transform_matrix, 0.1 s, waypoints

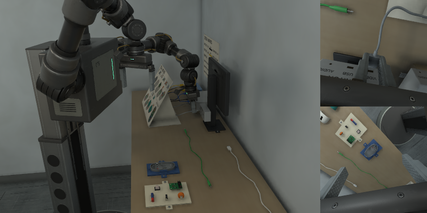R 305 -97 412, 0 0 -100, -97 23 0, 110. L 432 473 89, 11 4 -99, -32 95 0, 19. Base. Camera 662 -1139 755, -24 90 -37, 97 24 -4
right matrix: -0.235 -0.972 -0.003 0.305 -0.972 0.235 -0.004 -0.097 0.005 0.001 -1.000 0.412; gripper: 0.110
left matrix: -0.943 -0.316 0.110 0.432 -0.313 0.949 0.040 0.473 -0.117 0.003 -0.993 0.089; gripper: 0.019
base: 0.000 0.000 0.000

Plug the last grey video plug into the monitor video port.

right matrix: -0.235 -0.972 -0.002 0.305 -0.972 0.235 -0.003 -0.097 0.003 0.001 -1.000 0.412
left matrix: -0.945 -0.307 0.113 0.436 -0.304 0.952 0.041 0.474 -0.120 0.005 -0.993 0.083; gripper: 0.000
